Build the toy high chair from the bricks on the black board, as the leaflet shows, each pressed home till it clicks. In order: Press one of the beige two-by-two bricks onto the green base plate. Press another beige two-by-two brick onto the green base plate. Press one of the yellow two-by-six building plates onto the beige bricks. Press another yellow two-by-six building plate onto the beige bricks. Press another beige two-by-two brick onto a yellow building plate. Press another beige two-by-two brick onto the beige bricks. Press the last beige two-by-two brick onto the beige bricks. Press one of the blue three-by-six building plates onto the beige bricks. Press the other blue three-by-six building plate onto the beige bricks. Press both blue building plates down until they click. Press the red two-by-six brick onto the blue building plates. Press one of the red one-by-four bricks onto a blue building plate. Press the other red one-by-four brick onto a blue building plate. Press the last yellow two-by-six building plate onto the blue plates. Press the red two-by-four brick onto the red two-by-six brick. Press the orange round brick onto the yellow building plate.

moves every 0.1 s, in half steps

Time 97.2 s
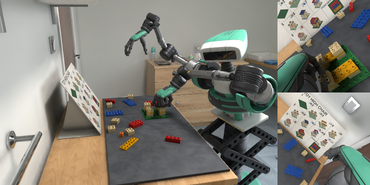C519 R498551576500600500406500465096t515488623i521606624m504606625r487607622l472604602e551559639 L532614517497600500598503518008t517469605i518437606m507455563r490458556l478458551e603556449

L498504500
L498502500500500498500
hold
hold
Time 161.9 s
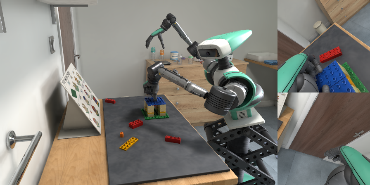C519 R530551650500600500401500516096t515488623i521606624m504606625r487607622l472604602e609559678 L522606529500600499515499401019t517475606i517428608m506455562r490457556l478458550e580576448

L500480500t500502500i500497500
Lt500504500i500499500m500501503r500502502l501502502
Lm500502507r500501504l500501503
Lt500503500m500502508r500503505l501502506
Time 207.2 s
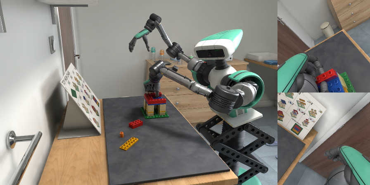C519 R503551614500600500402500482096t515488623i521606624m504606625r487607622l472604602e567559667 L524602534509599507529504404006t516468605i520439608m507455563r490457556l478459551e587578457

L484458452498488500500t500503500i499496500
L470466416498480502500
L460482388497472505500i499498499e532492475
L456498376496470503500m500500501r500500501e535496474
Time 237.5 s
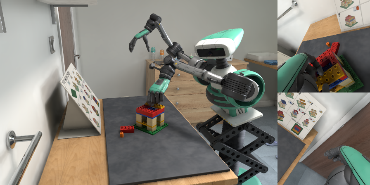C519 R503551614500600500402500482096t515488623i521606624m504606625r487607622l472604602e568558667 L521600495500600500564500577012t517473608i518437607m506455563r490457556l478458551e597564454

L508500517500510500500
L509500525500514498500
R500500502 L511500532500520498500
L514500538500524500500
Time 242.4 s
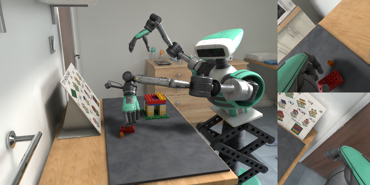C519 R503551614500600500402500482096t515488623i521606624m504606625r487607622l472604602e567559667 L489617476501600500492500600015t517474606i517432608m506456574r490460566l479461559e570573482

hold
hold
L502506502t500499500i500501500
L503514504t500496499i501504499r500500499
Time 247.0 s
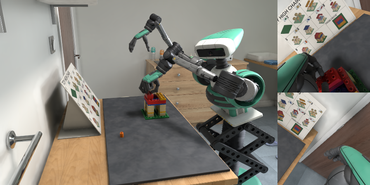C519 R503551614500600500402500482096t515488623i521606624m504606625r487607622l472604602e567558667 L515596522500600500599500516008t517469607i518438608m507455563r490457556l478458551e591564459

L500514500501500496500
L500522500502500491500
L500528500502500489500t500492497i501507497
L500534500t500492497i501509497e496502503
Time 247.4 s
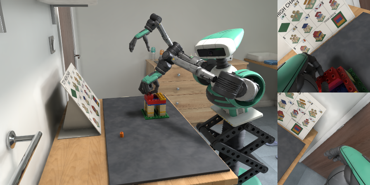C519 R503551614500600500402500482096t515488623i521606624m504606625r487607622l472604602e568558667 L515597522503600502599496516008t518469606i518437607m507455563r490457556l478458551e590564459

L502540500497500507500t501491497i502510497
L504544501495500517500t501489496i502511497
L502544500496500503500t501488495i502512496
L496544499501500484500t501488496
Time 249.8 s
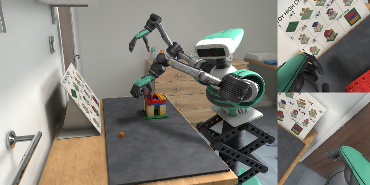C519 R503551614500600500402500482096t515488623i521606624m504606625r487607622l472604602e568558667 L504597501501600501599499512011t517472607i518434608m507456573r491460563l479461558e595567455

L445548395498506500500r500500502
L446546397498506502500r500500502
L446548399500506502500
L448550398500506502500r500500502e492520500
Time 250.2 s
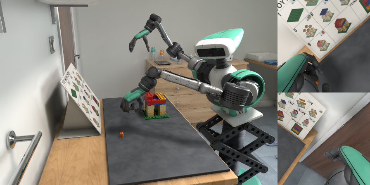C519 R503551614500600500402500482096t515488623i521606624m504606625r487607622l472604602e568558667 L494605483501600500600499508011t517472607i518434608m507457574r491460565l479461560e595574452

L451550404498506500500
L456546415498506502500
L467540439
L480530461
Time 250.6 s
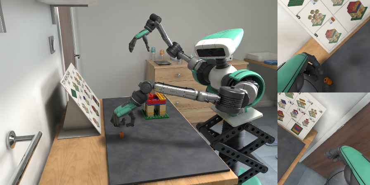C519 R503551614500600500402500482096t515488623i521606624m504606625r487607622l472604602e568558667 L485615465501600500600499504011t517472607i518434608m507457574r491460566l479461560e592578454

L490516484
hold
hold
hold
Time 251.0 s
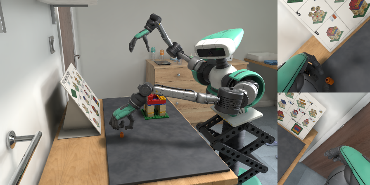C519 R503551614500600500402500482096t515488623i521606624m504606625r487607622l472604602e568558667 L484617463500600500600500504011t517472607i518434608m507457574r491460566l479461560e591579454

L498508500i500501500
L498516498500502500500t500497499i500503499r500500499l500500499
L498524498t500500499i500501500l501500500
L500526500t500499500
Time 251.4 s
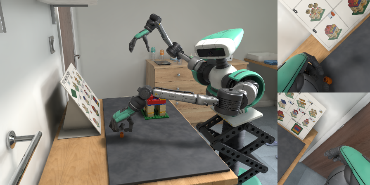C519 R503551614500600500402500482096t515488623i521606624m504606625r487607622l472604602e568558667 L483620463500600500600500503009t517470606i518436607m507457574r491460566l479461559e591580454

L500520500r499500500l500500501
L502512500
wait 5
L500498500
hold
hold
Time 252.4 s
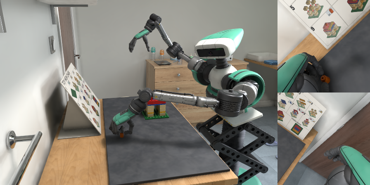C519 R503551614500600500402500482096t515488623i521606624m504606625r487607622l472604602e568558667 L483623463500600500600500503009t517470607i518435608m507457574r490460566l478461560e591581454

hold
Lt500495500i500505500
hold
Li500505500
Lt500501500i500501500
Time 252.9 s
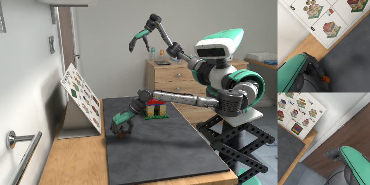C519 R503551614500600500402500482096t515488623i521606624m504606625r487607622l472604602e568558667 L483623463500600500600500503004t517466607i518439609m507457574r490460566l478461560e591581454

Lt501499498i501504498m500500499r500500499l500500499
Lt501495496i502507496m500500497r500500497l501500497
Lt501491495i502509495
Lm500500497r500500497l501499497
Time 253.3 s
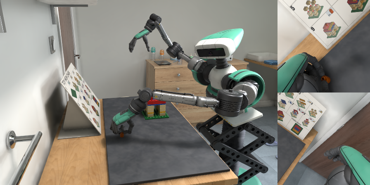C519 R503551614500600500402500482096t515488623i521606624m504606625r487607622l472604602e568558667 L483622463500600500600500503003t518466605i519440608m507457571r490460563l479461557e591581454

L502494502t501491496i501510495m500500497r500500497l501499497
L506486507m500500497
L516474519500502500500m500500497r500500497l500500498
L530462535500506500500m500500497l500500498
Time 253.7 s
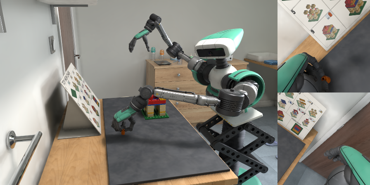C519 R503551614500600500402500482096t515488623i521606624m504606625r487607622l472604602e568558667 L485619466500600500600500502003t518466606i518441608m507457567r490460560l479460554e592580453

L546450556500512500500m500500497r500499497l500500498
L563442575500516498500e537476480
L573440587502518498500m500499498r500499498l500499498e539476480
L578438592502518498500e532476485
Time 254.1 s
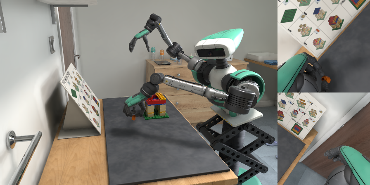C519 R503551614500600500402500482096t515488623i521606624m504606625r487607622l472604602e567558667 L496609478500600500600500493003t518466606i518441608m507456565r490459557l478460552e599576449

L579442594502518498500e528482488
L579440594502518498500m500499499r500499499l500499499e521478494
L581448595502518498500e514480497
L581448595502520498500e513480501
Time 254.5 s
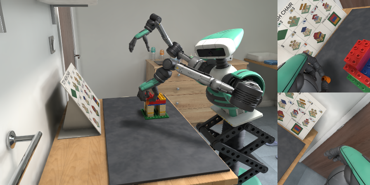C519 R503551614500600500402500482096t515488623i521606624m504606625r487607622l472604602e567558667 L512598497500600500598500481004t518466606i518441608m507455563r490458556l478458551e604572447

L579456596502520498500e507478503
L577466594502518498500
L563484577502514498500
L543508550502510498500
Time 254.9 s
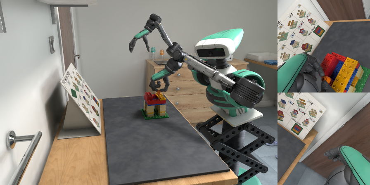C519 R503551614500600500402500482096t515488623i521606624m504606625r487607622l472604602e567558667 L528591517501600500595499468004t518466606i518441608m507455563r490458556l478458551e605569448

L521518524502506498500
L508514509
hold
hold
L500498500
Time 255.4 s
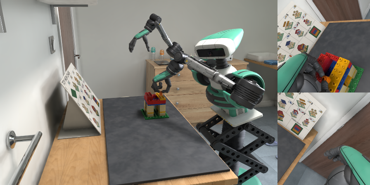C519 R503551614500600500402500482096t515488623i521606624m504606625r487607622l472604602e567558667 L530594519502600501594499466004t518466606i518441608m507455563r490458556l478458551e605569447

L498500500497500495500
L496506503493500487500
L496508503492500483500
L498508502
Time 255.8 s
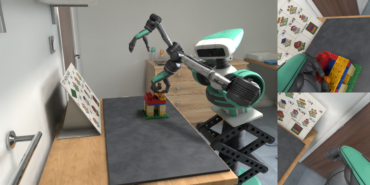C519 R503551614500600500402500482096t515488623i521606624m504606625r487607622l472604602e567558667 L530595519510599497594490467004t518466606i518441608m507455563r490458556l478458551e602568450

L498506500
L500504498
L498504498
L498504498
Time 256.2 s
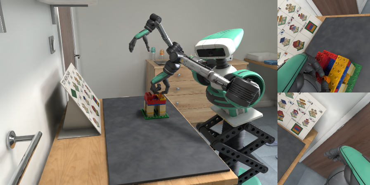C519 R503551614500600500402500482096t515488623i521606624m504606625r487607622l472604602e567558667 L529596519510599497594489467004t518466606i518441608m507455563r490458556l478458551e601568450

L498508498
L502516500
L502520500
hold
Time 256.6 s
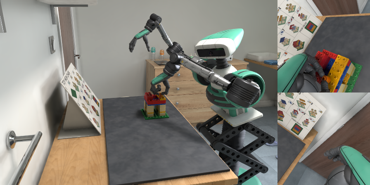C519 R503551614500600500402500482096t515488623i521606624m504606625r487607622l472604602e567558667 L529597519509600497594490467004t518466605i518440607m507455563r490458556l478458551e601569450

hold
L500510500
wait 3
L500504500t500496499i501505498
L500500500t500501500i500501500
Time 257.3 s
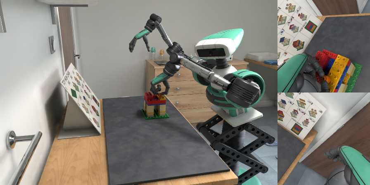C519 R503551614500600500402500482096t515488623i521606624m504606625r487607622l472604602e567559667 L529597519510599497594490467004t518466605i518441607m507455563r490458556l478458551e601569450

L500492500i500499500
L500480500t500502500i500498500
L502466500t500503501i500497500
L504456497t500506501i499493500m500501504r500501502l500501501e501480506
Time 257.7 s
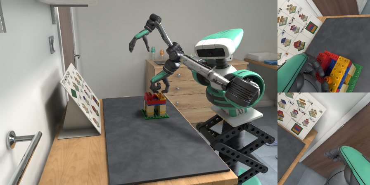C519 R503551614500600500402500482096t515488623i521606624m504606625r487607622l472604602e567558667 L529593518510599497594489467007t518469606i518439607m507455563r490458556l478458551e601568450

L514452477500500502500t499511500i498488500m500502507r500502506l501502505e519486494
L526450450501500504500t498514502i498485500m500502508r500501506l501501504e541498479
L542454426501500506500t498511502i498488502m500500506l500500504e561508469
L549460412501500506500m500500504r500500502l500501504
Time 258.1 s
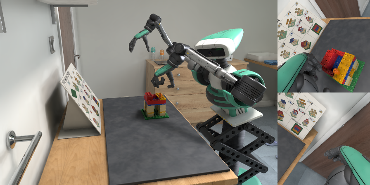C519 R503551614500600500402500482096t515488623i521606624m504606625r487607622l472604602e567558667 L534584510508600497594492467028t516483608i516423608m507457572r490459562l478460555e608567447

L550464406501500506500i500498501r500500502l500501504
L550466406503500504500t500501500r500500502l501501503
L550468406501500504500r500500502
L552470405501500504500r500500502
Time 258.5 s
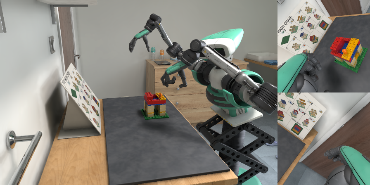C519 R503551614500600500402500482096t515488623i521606624m504606625r487607622l472604602e567558667 L544577491504600499594496467031t516485608i516421609m507457574r490460564l479461559e623572441

L550472408501500506500m500500501
L544476417501500506500
L528486447
L510494480
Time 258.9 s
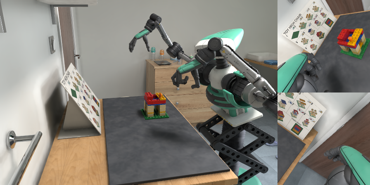C519 R503551614500600500402500482096t515488623i521606624m504606625r487607622l472604602e567558667 L553572474500600500594500466031t516485608i516421609m507457574r490460566l479461559e634577439

hold
hold
hold
hold
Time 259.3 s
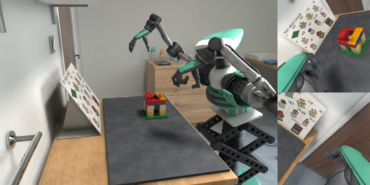C519 R503551614500600500402500482096t515488623i521606624m504606625r487607622l472604602e567558667 L553572474500600500594500466031t516485608i516421609m507457574r490460566l479461559e634577439

hold
hold
hold
hold
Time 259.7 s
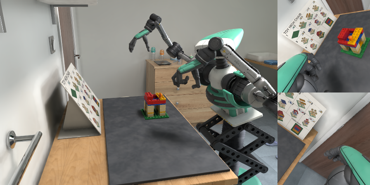C519 R503551614500600500402500482096t515488623i521606624m504606625r487607622l472604602e567558667 L553572474500600500594500466031t516485608i516421609m507457574r490460566l479461559e634577439

hold
hold
hold
hold
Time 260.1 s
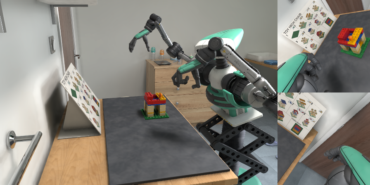C519 R503551614500600500402500482096t515488623i521606624m504606625r487607622l472604602e567558667 L553572474500600500594500466031t516485608i516421609m507457574r490460566l479461559e634577439

done
